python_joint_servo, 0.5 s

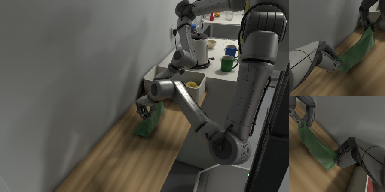R joints 73 32 -116 118 10 -64 121, 489 20 150, -3 8 -100, 95 31 0, 0, tips 18 48 132, 26 60 134, 6 59 135, -11 55 131. L joints 2 36 -30 126 19 -70 30, 489 219 149, -3 -8 -100, -96 29 0, 0, tips 19 -50 131, 24 -65 136, 6 -60 135, -11 -56 131. Torso joints 927. Camera 139 1014 818, 35 -77 -54, -92 -38 -6
right.servo_j([1.280, 0.559, -2.032, 2.059, 0.177, -1.125, 2.103])
right.gripper.move(0.000)
right.move_thumb(0.018, 0.048, 0.132)
right.move_index(0.026, 0.060, 0.134)
right.move_middle(0.006, 0.059, 0.135)
right.move_ring(-0.011, 0.055, 0.131)
left.servo_j([0.027, 0.633, -0.525, 2.208, 0.338, -1.224, 0.527])
left.gripper.move(0.000)
left.move_thumb(0.019, -0.050, 0.131)
left.move_index(0.024, -0.065, 0.136)
left.move_middle(0.006, -0.060, 0.135)
left.move_ring(-0.011, -0.056, 0.131)
torso.move(0.927)

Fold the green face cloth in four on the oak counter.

right.servo_j([1.227, 0.531, -2.056, 2.055, 0.120, -1.167, 2.130])
right.move_thumb(0.021, 0.074, 0.118)
right.move_index(0.022, 0.044, 0.127)
right.move_middle(0.006, 0.051, 0.130)
left.servo_j([-0.045, 0.624, -0.543, 2.209, 0.283, -1.172, 0.518])
left.move_thumb(0.021, -0.073, 0.120)
left.move_index(0.022, -0.044, 0.127)
left.move_middle(0.006, -0.050, 0.130)
